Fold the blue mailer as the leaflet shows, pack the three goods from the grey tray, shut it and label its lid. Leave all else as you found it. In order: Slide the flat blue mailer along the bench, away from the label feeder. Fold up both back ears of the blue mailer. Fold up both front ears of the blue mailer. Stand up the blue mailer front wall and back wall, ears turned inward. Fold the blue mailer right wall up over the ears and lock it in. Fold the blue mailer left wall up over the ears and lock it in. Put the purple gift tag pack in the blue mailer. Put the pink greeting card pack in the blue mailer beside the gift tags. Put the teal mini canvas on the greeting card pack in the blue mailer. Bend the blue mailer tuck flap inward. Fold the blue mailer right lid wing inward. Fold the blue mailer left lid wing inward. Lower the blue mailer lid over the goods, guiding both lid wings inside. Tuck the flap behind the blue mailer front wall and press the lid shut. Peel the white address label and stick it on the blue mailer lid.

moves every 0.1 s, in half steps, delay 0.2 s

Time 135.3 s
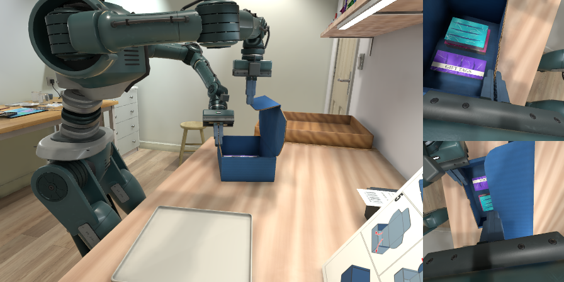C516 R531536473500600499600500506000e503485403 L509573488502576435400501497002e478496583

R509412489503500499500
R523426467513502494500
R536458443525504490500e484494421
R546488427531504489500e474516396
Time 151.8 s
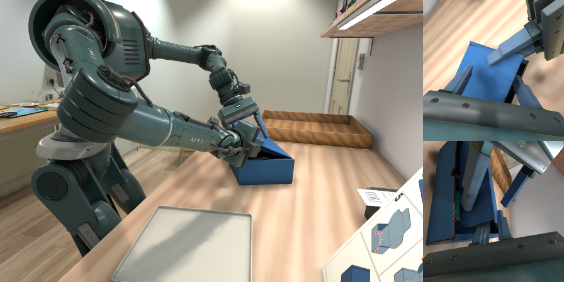C516 R535561448557526578533406507015e462516349 L533561452544582463411533469080e499501545

R498498499500498500500 L473490502498502537500
R503494492 L486492500505504534500
R502494482 L491498499515506529500
R497492463 L490508501521510523500
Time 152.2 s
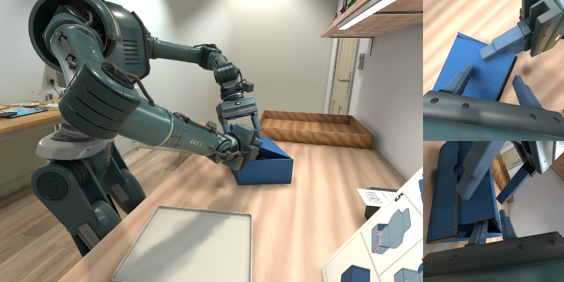C516 R535562448556525579532406507024e463515349 L528559452523590463406512469080e499499545

R487490442 L491516504526514519500
R494488435501508498500 L491526504529516514500
R516488437500522493500 L491530504530514509500
R534488439499530490500 L493532503525512506500
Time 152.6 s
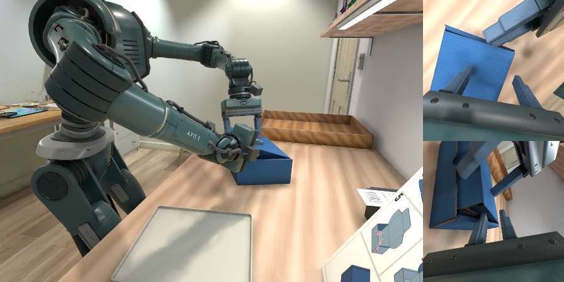C516 R534560437558525577532405507024e459507345 L526561453508597478402503479079e501497536

R539490439498534489500 L496528502519508503500
R541488439499536487510e484506495 L499524502513504501500
R540490438499536487500 L499520502
R541488436499536487500 L500504500e500498496
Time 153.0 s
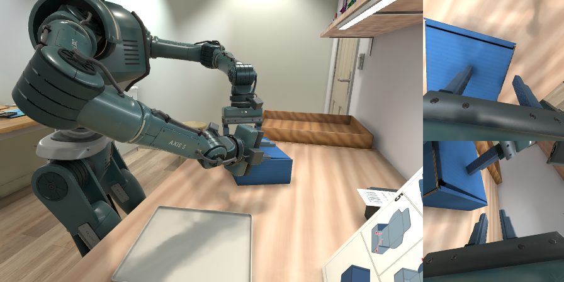C516 R541557425576520562525403500026e452511343 L525567453504600492401503485079e501498528

R540490438499536490500 L500482500e502484501
R540494440498536492500 L511464505500500500460e502476504
R540496445496536495500 L528450515502500501460
R542500449496536500500 L548452526503500502460
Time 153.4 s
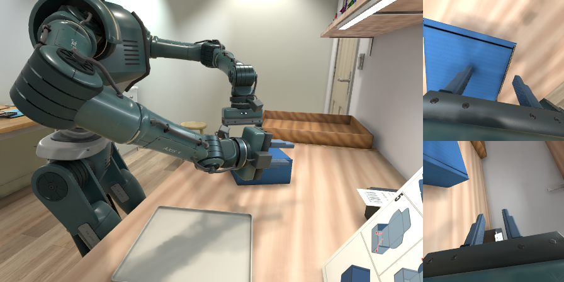C516 R550555412591513540516401496034e453511343 L525564453504600493401503486077e502496528

R542506453493536503500 L562468532505500503460
R541508455493536507500 L570478535506500502460
R537510457492536509500 L569482537506500502460
R537510457492536509500 L560484533506500502460
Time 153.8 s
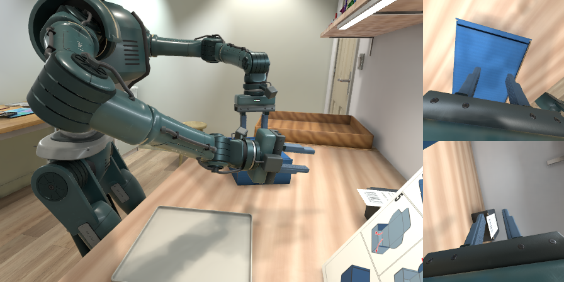C516 R559556402598516515517401496034e457512345 L537557460502600496401502486041e502492528

R538512458493534507500 L544490523
R537508460493532507500 L527494513502500501500
R531508465495530508500
R522504476497522505500
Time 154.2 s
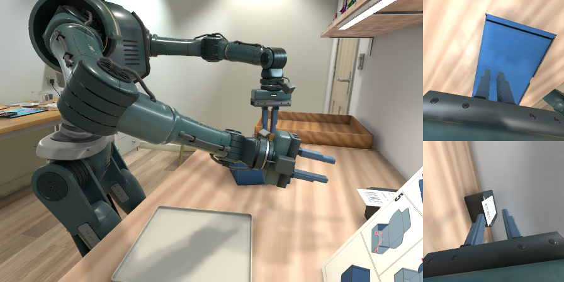C516 R567558393597522489521402497034e464515350 L547554465501600499401501486005e502492526

hold
R502500497
hold
hold
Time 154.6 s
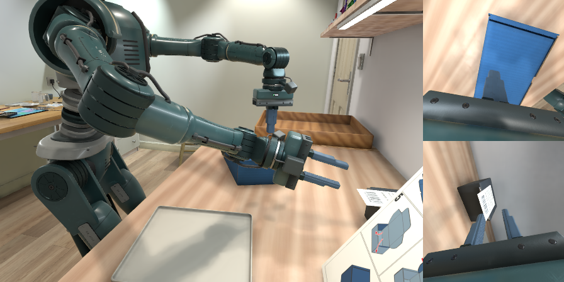C516 R570558390595523480523403496034e467516352 L547554465501600499401501486000e502492525

R507516497
R516530494
R523538493498500499500
R526536493499500497500
R531530492
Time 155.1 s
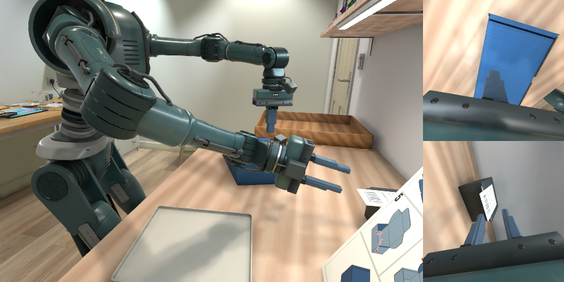C516 R572562389595523480523403496034e469518355 L547554465501600499401501486000e502492525

R537522490499500497466
R539512491499500497500
R533506493499500497500
R519502496
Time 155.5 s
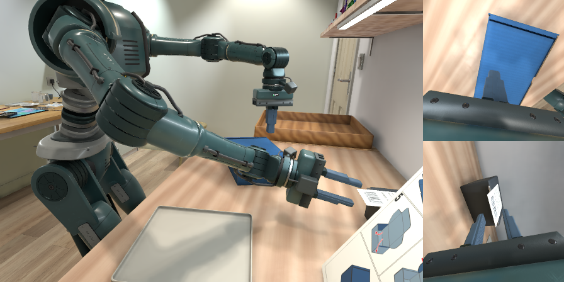C516 R580568387596521479521402497026e473522359 L547554465501600499401501486000e502492525

hold
hold
R500506500
hold
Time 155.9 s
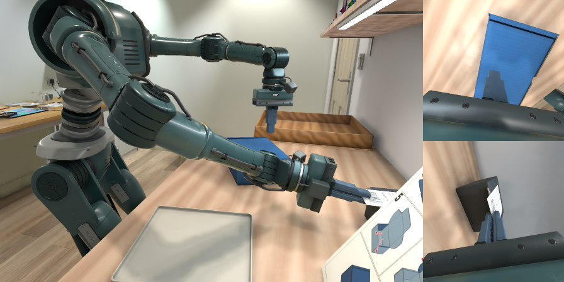C516 R583567386596519479519402497000e474522361 L547554465501600499401501486000e502492525

hold
R497488501499498497500
R492466505496498491500
R478440517496496483500
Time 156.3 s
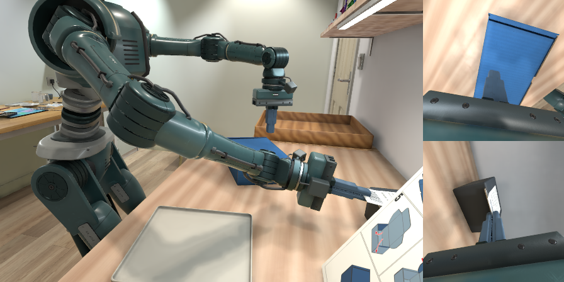C516 R583567386596518479518402497000e474522360 L547554465501600499401501486000e502492525

R459434531496494481500
R442458551497490486500
R430488565499488494500
R424502571498488499500
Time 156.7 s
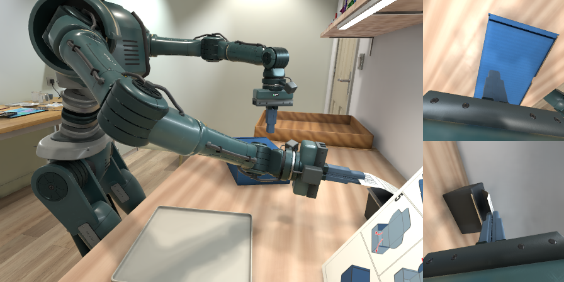C516 R577556391598507482507400500000e469520356 L547554465501600499401501486000e502492525

R423502572498488499500e485502490
R424500571500486500500
R424502571500486500500
R423504572500488500500
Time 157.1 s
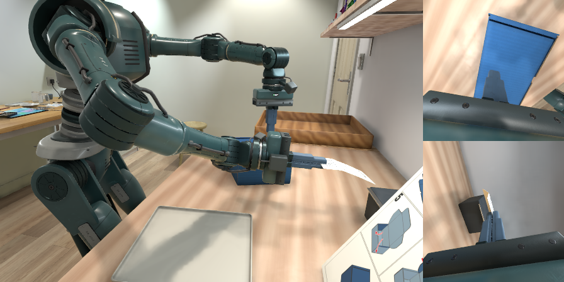C516 R561556406599506491506400501000e466521354 L547554465501600499401501486000e502492525

R425502573499488497500
R428502575501486498500
R435504580500488500500
R450504589500490500500
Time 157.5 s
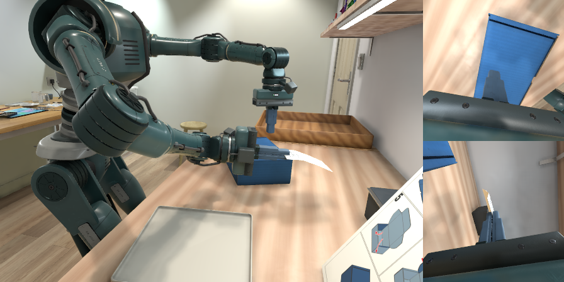C516 R545556421600505500505400501000e464525355 L547554465501600499401501486000e502492525

R464504598500490500500e531540553
R472504601500490500500
R473504602500492500500
R472506601500492500500e530540571
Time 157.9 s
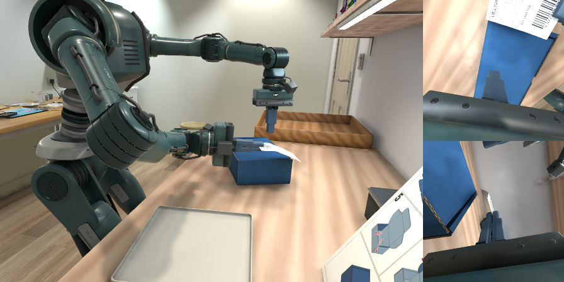C516 R534556440600505508505400501000e469533365 L547554465501600499401501486000e502492525

R473508594500492500500e536526570
R482514566499494502500e526516552
R486522536500496504500e510512530
R492526512498498506500
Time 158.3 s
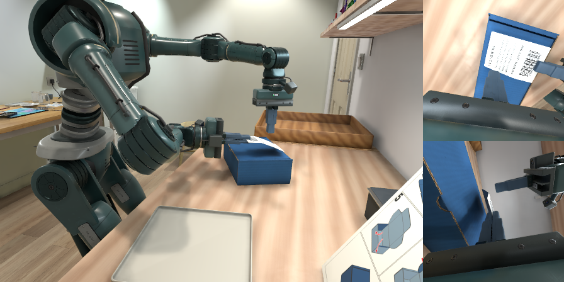C516 R528558460599505514505400502000e475540379 L547554465501600499401501486000e502492525

R493526503499500509500
R496522500498500511500
R498516499499500509500
R499508497498500506500
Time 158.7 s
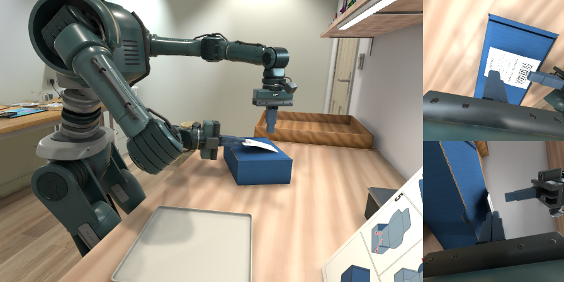C516 R526563463598510514510401503000e474541380 L547554465501600499401501486000e502492525

hold
hold
hold
L502524497503502499500
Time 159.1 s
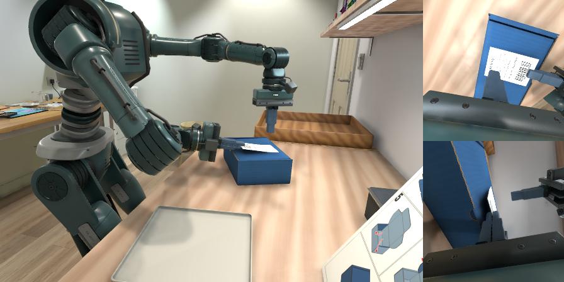C516 R526564462598514514513401504000e474541380 L547554465501600499401501486000e502492525

R497500501500498500500 L502546494503504499500e498520485
L502558494e497524486
R498500499500498500513 L501552498e498524489
L500544500e497522493
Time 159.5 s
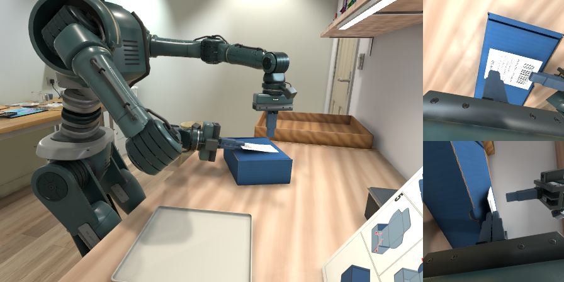C516 R526564462598514515513401504000e474541379 L548560464501600500401501487000e502495523

L500534500
L500522500
L500520500
R496504500
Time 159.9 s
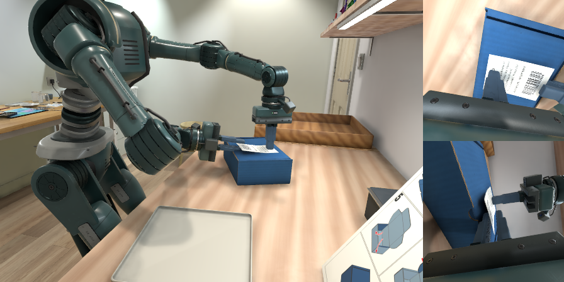C516 R526564462598513516513401504012e474541379 L548567464502600500401502487000e501498522

R491504499
R477502492e497498493 L498520499
R463500484e494496484
R459494460e482488460
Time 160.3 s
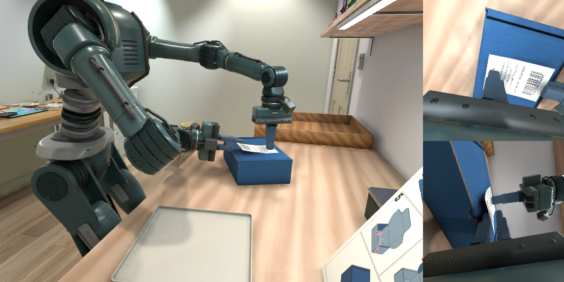C516 R525563462598513515513401504012e474541379 L548567464502600500401502487000e501498522

R465488435e473476438 L497518498
R480482416e467458422 L489504498
R492482412e465448421 L476492497
R499484431 L454492494499500502500
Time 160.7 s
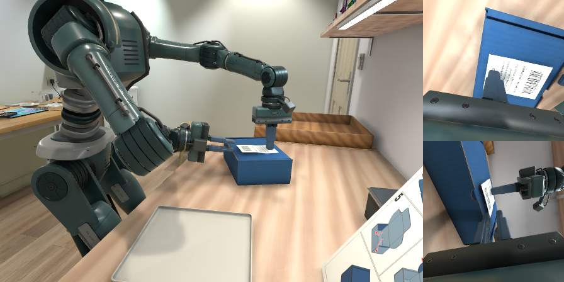C516 R516562452598514516514401504013e469536367 L548567464502600500401502487000e501498522

R498488454501500498527 L439498495
R500494478 L456514495
R501498491 L482520498
L488502497
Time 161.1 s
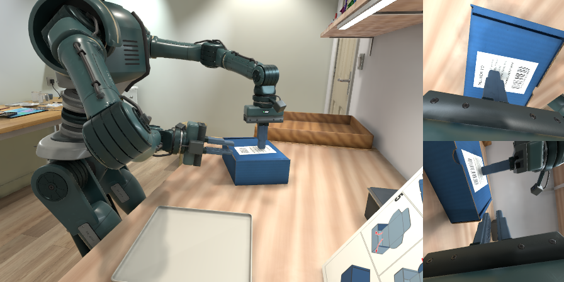C516 R516559439598513516513401504019e464529357 L538567463501600500401501488000e501498528

L476490497
L456490495
L440498493e500490519
L457516494
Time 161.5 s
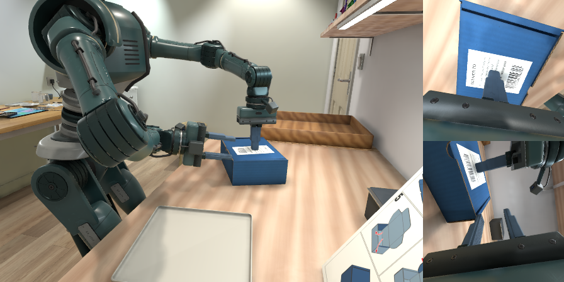C516 R516559438598513516513401504040e464528357 L534566463501600500401501487000e502497530

L485522498
L500500500
L501478503499500502540
L502452523500500500540
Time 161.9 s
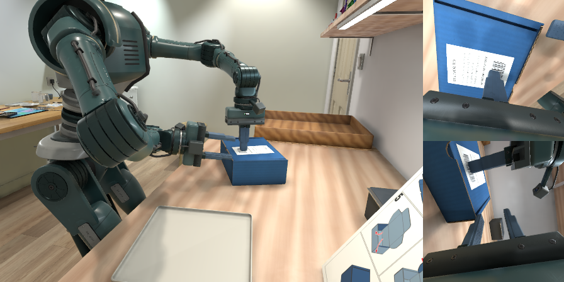C516 R516559438598513516513401504040e464529357 L527568462502600500401502487000e501497531

L501438548500500500540
L499444568500500500540
Re500500500 L500456578500500500540e488468575
L499462584500500500540e482468576
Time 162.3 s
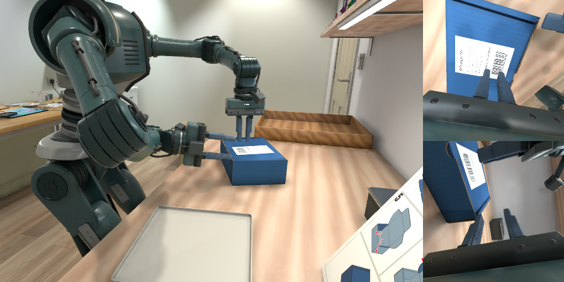C516 R516559438598513516513401504040e464529357 L527558468501600500401501487024e501491540

L498464582501500503540
L499472566501500503533
L499480542
L499490521
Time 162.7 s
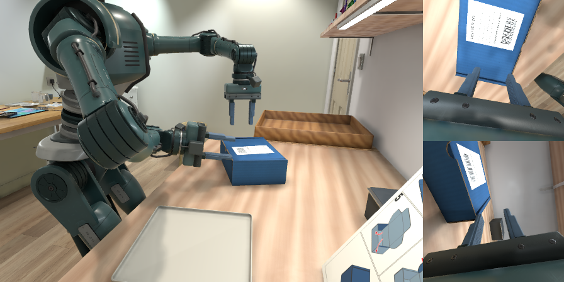C516 R516559438598513516513401504040e464529357 L526550485501600500401501487060e497486555

hold
hold
hold
R499486487500500500530
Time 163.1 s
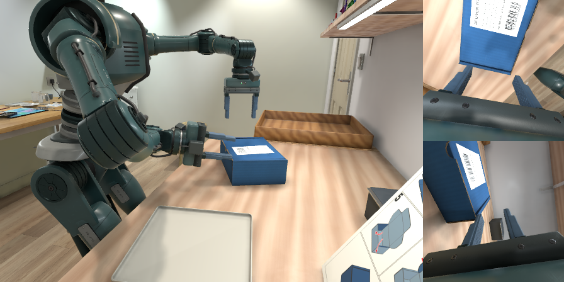C516 R516559438598513516513401504040e464529357 L526548489501600500401501487080e496485558

R498470473
R499450457 L500500500
R500442448
R500448455
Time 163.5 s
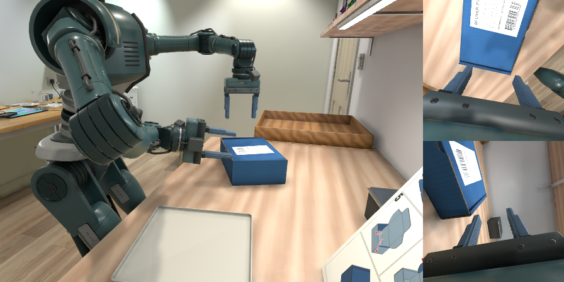C516 R516553433598513516513401504059e461524352 L526548489501600500401501487080e496485557

R500464469
R501482484
hold
hold
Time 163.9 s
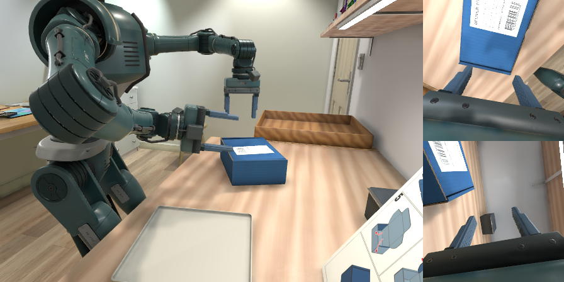C516 R516545426598514516513401504070e455515345 L526548489501600500401501487080e496485557

hold
hold
hold
hold
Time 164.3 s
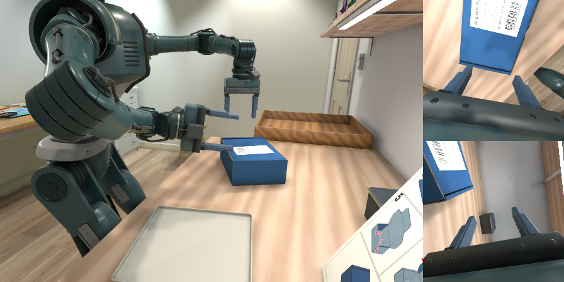C516 R516545426598513516513401504070e455515345 L526548489501600500401501487080e496485557

hold
hold
hold
hold
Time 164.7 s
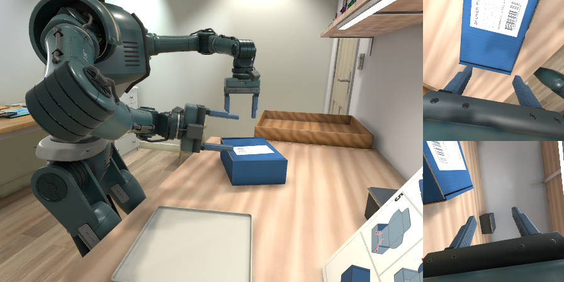C516 R516545426598513516513401504070e455515345 L526548489501600500401501487080e496485557

done
